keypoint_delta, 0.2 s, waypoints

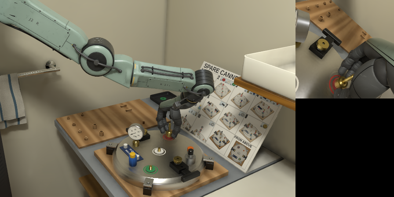R 97 614 1074, 0 100 1, -61 0 80, 31, tips 19 31 149, 31 81 150, 8 82 150, -13 48 79. Base. Camera 696, 1 41 91, 100 -3 0

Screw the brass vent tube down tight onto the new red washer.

R501500500496500503502500496t500501500i500499500m500499500r500500500 B500500500
